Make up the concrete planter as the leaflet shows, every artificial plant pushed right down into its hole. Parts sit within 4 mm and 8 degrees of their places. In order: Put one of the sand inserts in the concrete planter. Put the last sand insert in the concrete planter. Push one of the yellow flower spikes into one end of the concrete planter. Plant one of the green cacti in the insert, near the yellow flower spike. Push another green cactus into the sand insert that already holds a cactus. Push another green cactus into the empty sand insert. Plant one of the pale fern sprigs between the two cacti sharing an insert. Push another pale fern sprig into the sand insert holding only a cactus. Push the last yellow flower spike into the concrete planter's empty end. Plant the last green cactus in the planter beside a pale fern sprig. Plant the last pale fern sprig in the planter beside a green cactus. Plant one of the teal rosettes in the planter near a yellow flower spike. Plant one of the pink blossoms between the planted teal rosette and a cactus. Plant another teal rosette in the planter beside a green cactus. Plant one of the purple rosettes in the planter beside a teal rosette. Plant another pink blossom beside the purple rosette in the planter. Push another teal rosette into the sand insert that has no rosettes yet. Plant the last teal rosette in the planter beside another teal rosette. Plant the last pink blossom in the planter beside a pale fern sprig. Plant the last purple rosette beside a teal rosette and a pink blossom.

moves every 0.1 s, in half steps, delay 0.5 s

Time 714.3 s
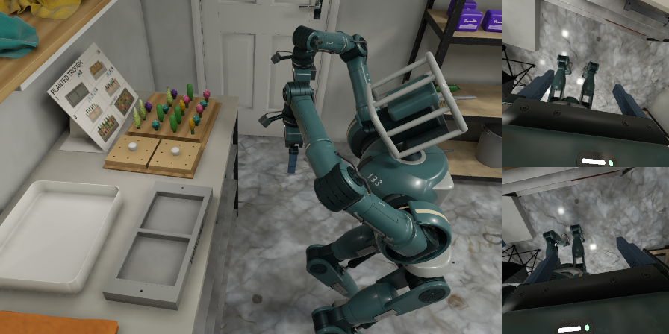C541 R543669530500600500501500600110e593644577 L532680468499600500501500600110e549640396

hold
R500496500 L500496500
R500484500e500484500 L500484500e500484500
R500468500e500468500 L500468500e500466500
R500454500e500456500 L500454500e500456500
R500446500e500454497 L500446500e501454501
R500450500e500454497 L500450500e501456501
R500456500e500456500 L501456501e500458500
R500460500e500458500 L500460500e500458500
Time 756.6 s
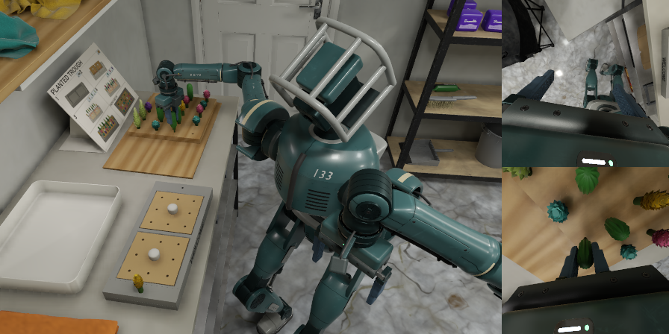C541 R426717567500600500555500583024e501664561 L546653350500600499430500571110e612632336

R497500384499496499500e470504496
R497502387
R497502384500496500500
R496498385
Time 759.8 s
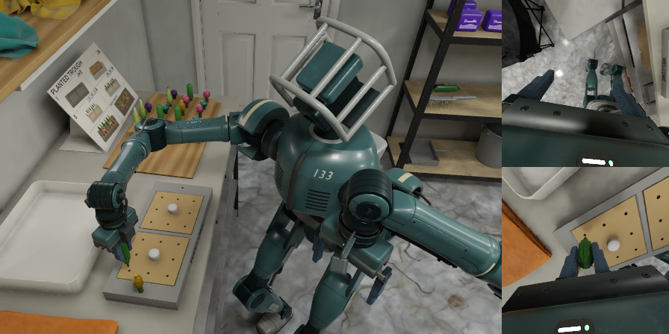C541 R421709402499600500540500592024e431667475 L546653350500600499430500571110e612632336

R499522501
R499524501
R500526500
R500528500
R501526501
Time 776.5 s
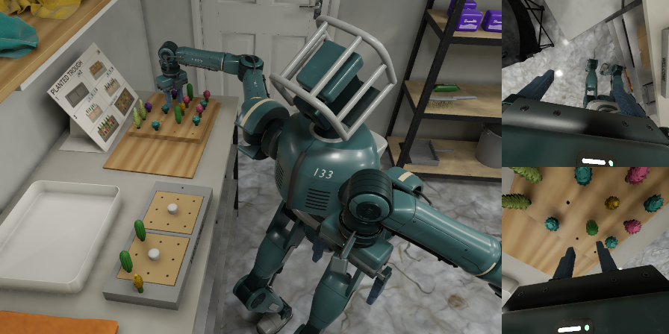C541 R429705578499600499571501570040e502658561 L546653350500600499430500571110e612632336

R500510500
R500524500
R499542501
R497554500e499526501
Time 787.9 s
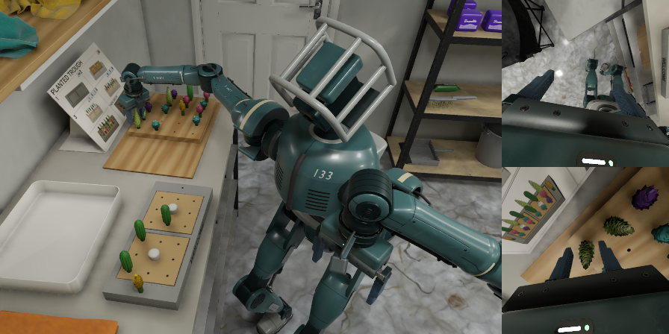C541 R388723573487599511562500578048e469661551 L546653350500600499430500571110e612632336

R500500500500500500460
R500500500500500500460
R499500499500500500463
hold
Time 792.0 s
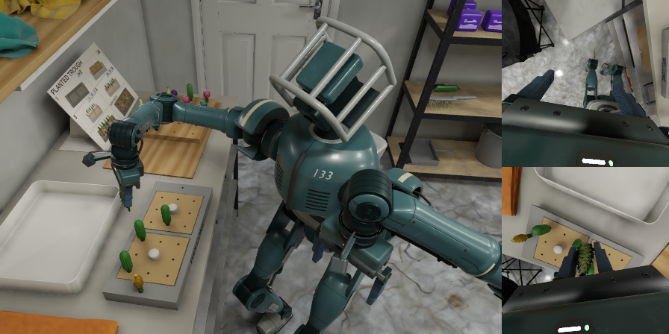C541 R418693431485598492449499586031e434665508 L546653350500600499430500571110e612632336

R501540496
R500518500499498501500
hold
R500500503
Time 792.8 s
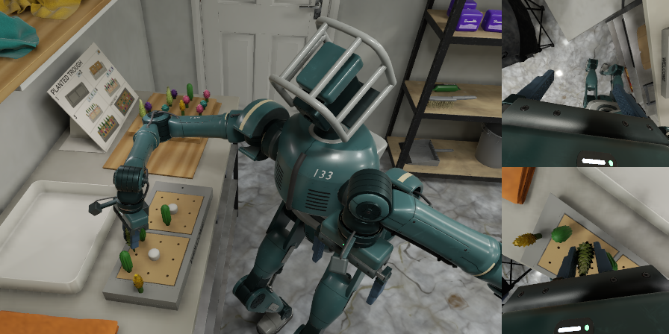C541 R422713414485598489437500578031e431673494 L546653350500600499430500571110e612632336

R501524504
R501526501
R500526500
R500528500
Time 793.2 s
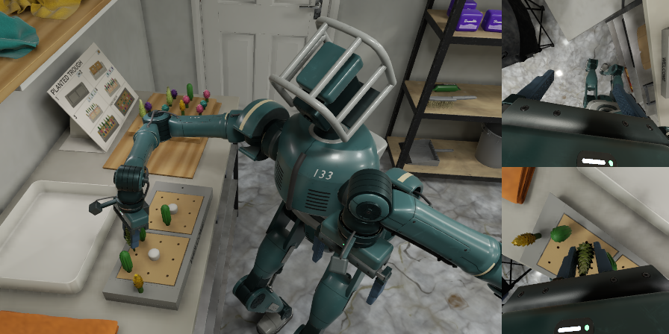C541 R422713414486598489437500578031e432673494 L546653350500600499430500571110e612632336

R501528501
R501522501
R500514500
hold
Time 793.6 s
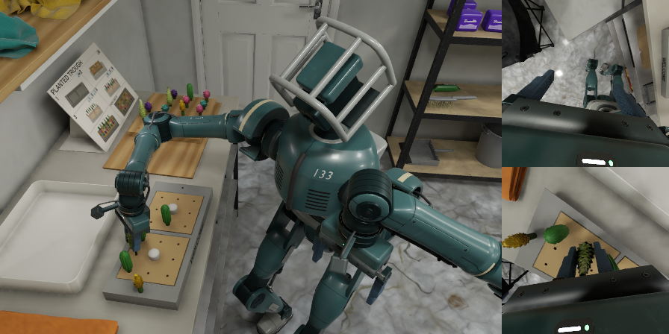C541 R422718415487598489437500578031e432675495 L546653350500600499430500571110e612632336

hold
hold
R500506500500500500510
hold
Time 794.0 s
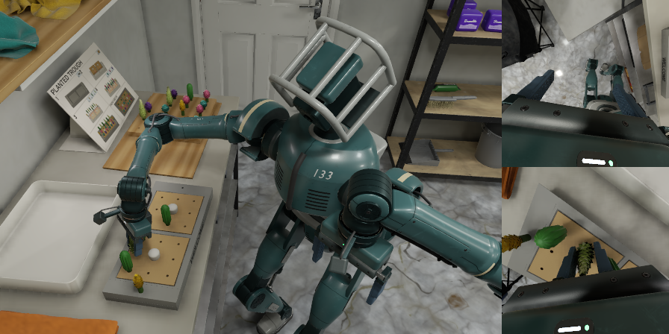C541 R422723415486598489437500578031e432676496 L546653350500600499430500571110e612632336

hold
hold
R500488500
R500470500
R499444501
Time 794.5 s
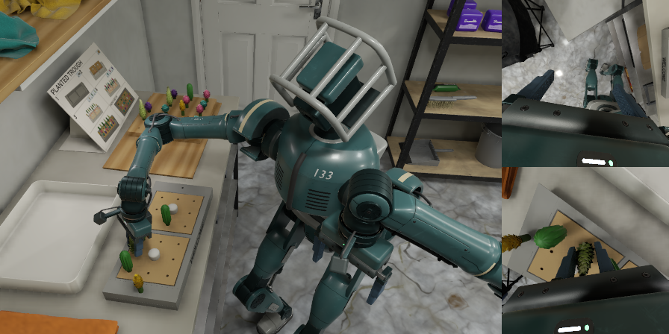C541 R422723415486598489437500578038e432677496 L546653350500600499430500571110e612632336

R500416500
R499398501
R499398504500502497500
R496420521501506499500
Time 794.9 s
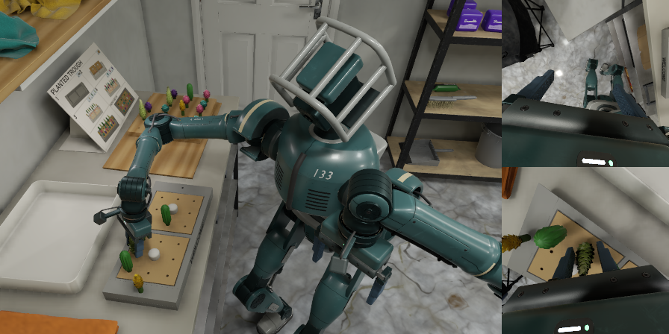C541 R422722415486598489437500578041e432677496 L546653350500600499430500571110e612632336

R490448550500510500500
R485476581500516500500
R480492602500520500500
R479502609501522499500
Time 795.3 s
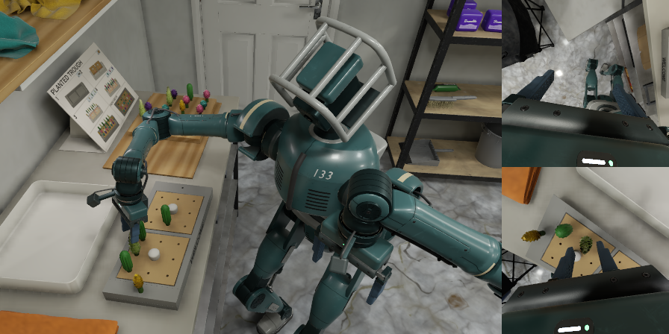C541 R422704415486598488437501578041e431671494 L546653350500600499430500571110e612632336

R478504610500524500500
R478504613500528500500
R478504616501530499500
R479504615501530499500
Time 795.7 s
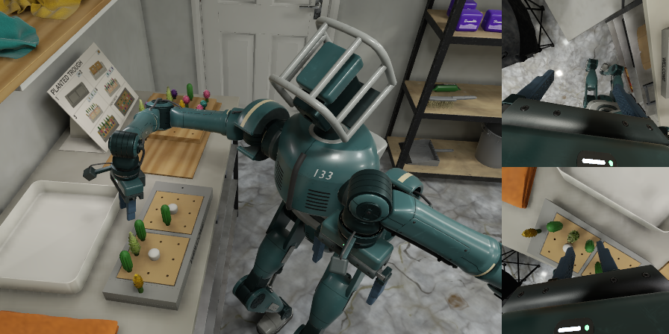C541 R420695427486598489444501583041e432667501 L546653350500600499430500571110e612632336

R479504612501530499500
R478504613501532501500
R478504613501534501500
R480504613501536499500e561490555
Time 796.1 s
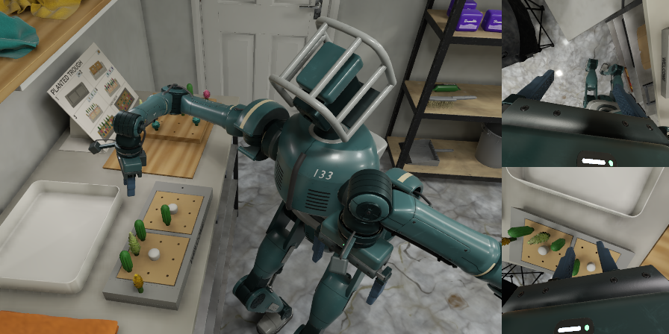C541 R415695451484598492461501592041e440666522 L546653350500600499430500571110e612632336

R480504613501536499500
R478502613500536500500
R478502616501536501500
R479502612501534501500
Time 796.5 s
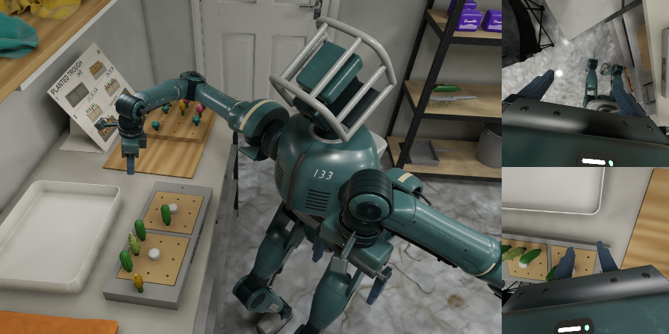C541 R411696474483598496482501598041e453662539 L546653350500600499430500571110e612632336

R479504615503536500500e542494523
R480504613501536499507e534498517
R479504615500536500500e527498513
R479504612501534501500e521500510
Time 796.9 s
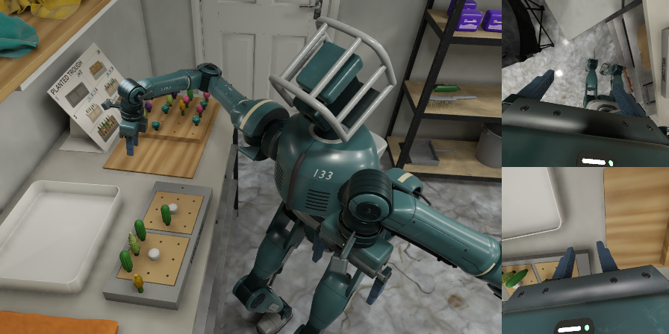C541 R406697498483599500508501600041e466660549 L546653350500600499430500571110e612632336

R479504615501532501500
R479502612501530499500
R479502615501530499500
R479502612501530501500
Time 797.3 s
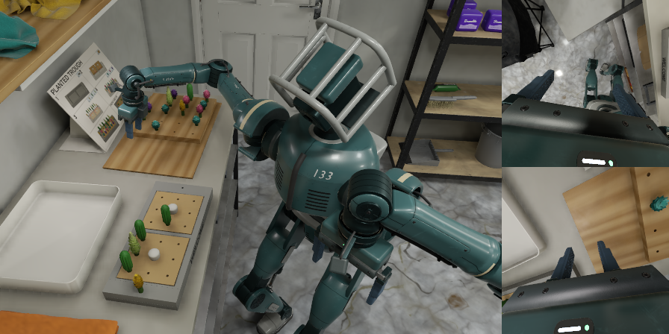C541 R402698522484599505533501594048e475659554 L546653350500600499430500571110e612632336

R479504612501528501500
R478504610501526501500e473504487
R476506612503524500500e460508480
R478506605503520500500
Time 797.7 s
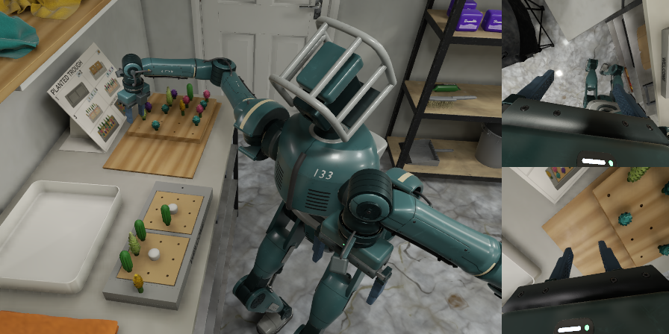C541 R398699546487599508554500584048e478658555 L546653350500600499430500571110e612632336

R480508593501516501500
R485510572501512501500
R490512544
R493510521503502500500
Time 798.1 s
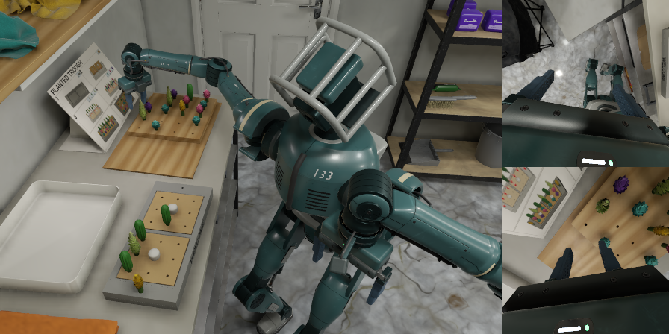C541 R394700569488599511570500572048e475657554 L546653350500600499430500571110e612632336

hold
hold
R500500500500500500500
hold
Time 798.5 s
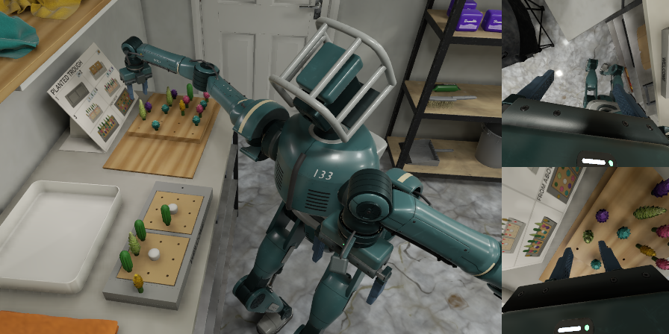C541 R391702587490599512577500563048e464659548 L546653350500600499430500571110e612632336

hold
R500516497
R503534497
R504558499
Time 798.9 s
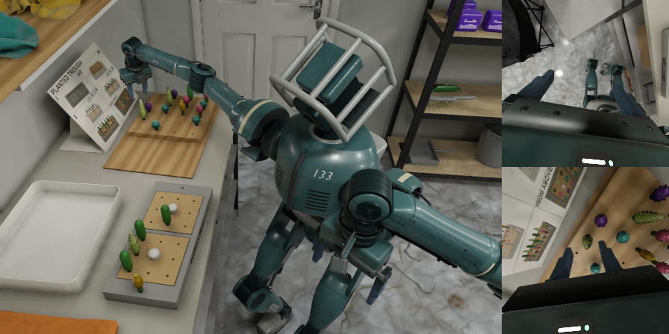C541 R390703589490599513578500563048e461659546 L546653350500600499430500571110e612632336

R503576500
R501580499
R500568497
R501548499
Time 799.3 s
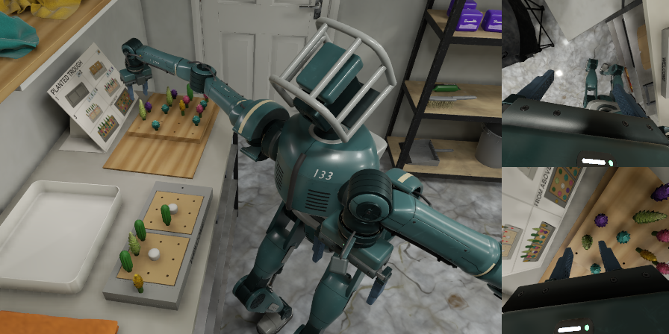C541 R390705588490599513578500563048e462659546 L546653350500600499430500571110e612632336

R500530500
R500514500
R500504500
hold
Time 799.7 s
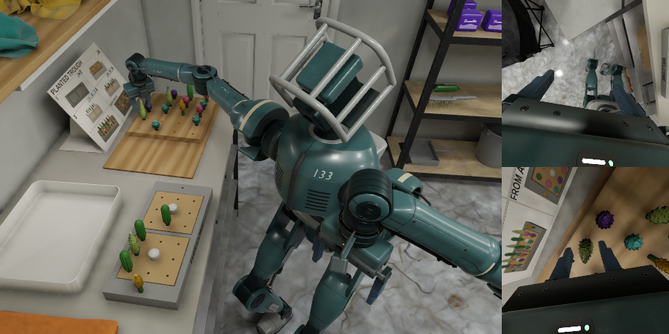C541 R391720588490599513578500563048e464662548 L546653350500600499430500571110e612632336

R501500501501500501460
R500500500501500501460
R500500500500500500460
R499500499500500500464
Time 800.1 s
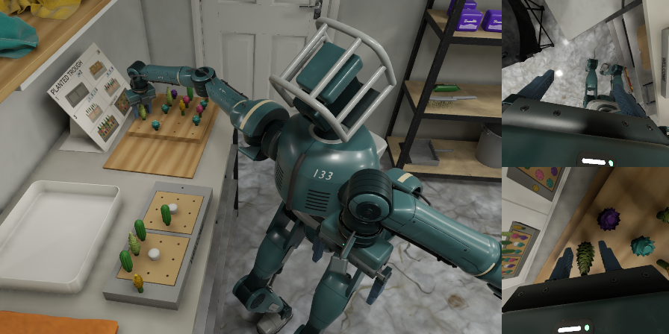C541 R391725588490599513578500563048e464663548 L546653350500600499430500571110e612632336

hold
hold
R500496500
R500484500
R500468500e504502504
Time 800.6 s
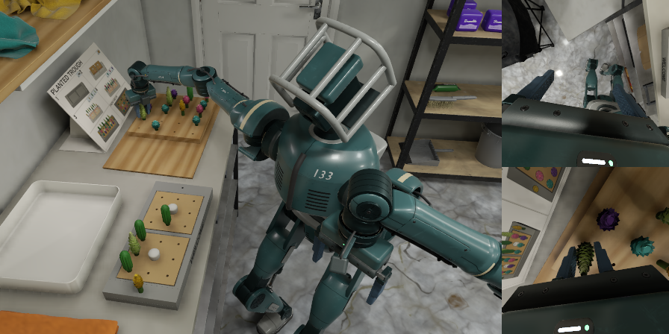C541 R391725588489598514578500563031e464663548 L546653350500600499430500571110e612632336

R501446499
R503434492499498501500
R510444467499496499500
R515464439500494500500
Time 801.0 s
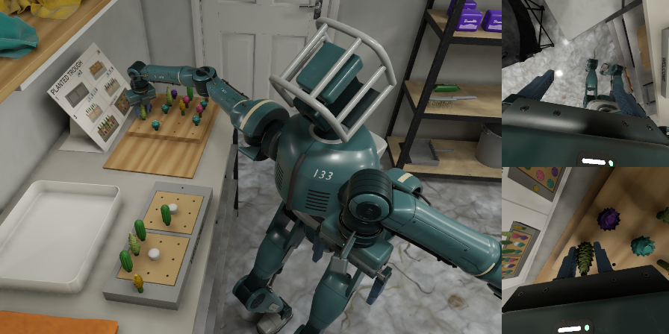C541 R391725588489598514578500563031e464663548 L546653350500600499430500571110e612632336

R520484415500492500500
R527496400499490499500
R528502390499488499500e541494518
R528502390499488499500e534502514
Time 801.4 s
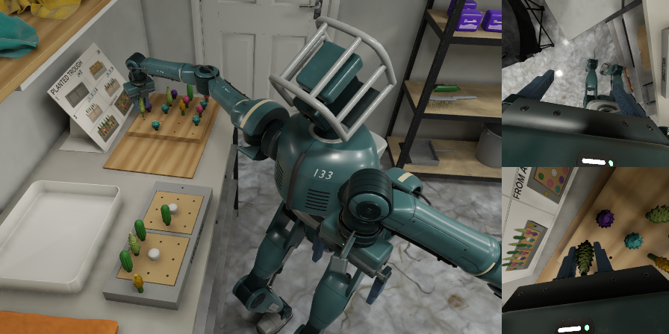C541 R391715587488598513577500563031e466662549 L546653350500600499430500571110e612632336

R528502390499488499500
R527502388499486499500
R528504387499484499500
R528502390497484500500
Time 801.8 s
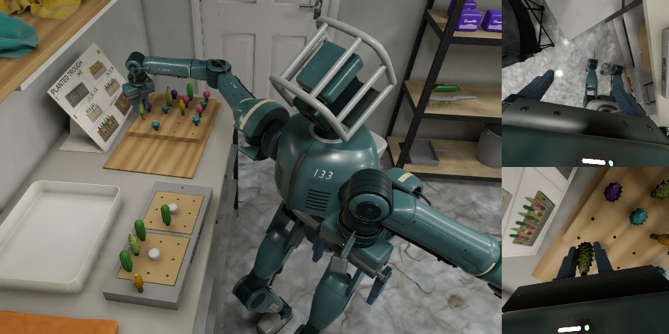C541 R395710572488598513574500567031e476659555 L546653350500600499430500571110e612632336

R528502390499484499500e492504497
R528502390499484499500e483508494
R527502391499484499500e477506492
R527502391499484499500e466506486
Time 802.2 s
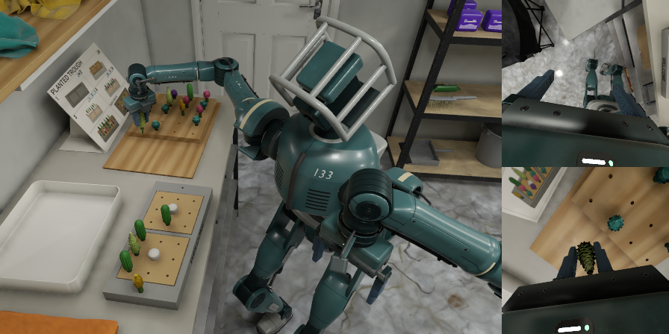C541 R400710549487598513567500574031e481658557 L546653350500600499430500571110e612632336

R527502391499484499500
R527502391499484499500
R528504390500484500500
R527502391500484500500
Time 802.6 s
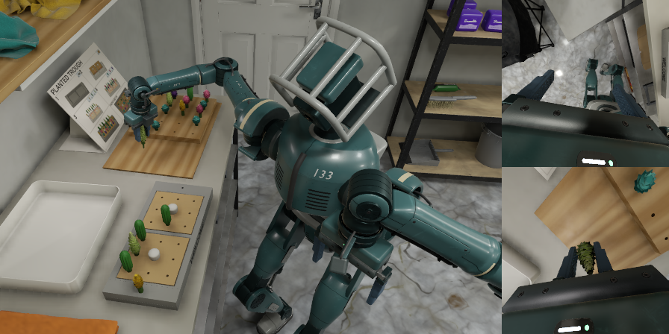C541 R406711526486598511559500581031e480658556 L546653350500600499430500571110e612632336

R527500391499484499500
R527500391499486499500
R527502391499486501500
R528502392499488501500
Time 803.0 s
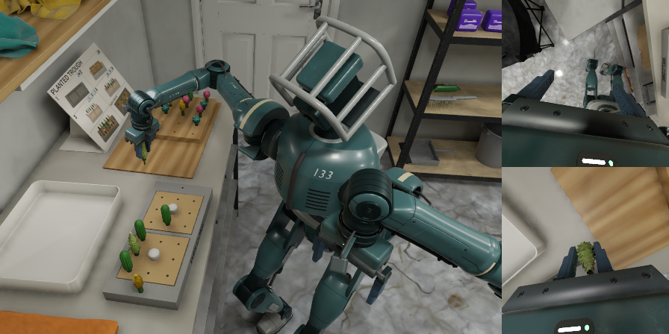C541 R412711504485598509549500587031e472659553 L546653350500600499430500571110e612632336

R528502392500488500500
R527504394500490500500
R522506404499492499500
R521508419499494499500
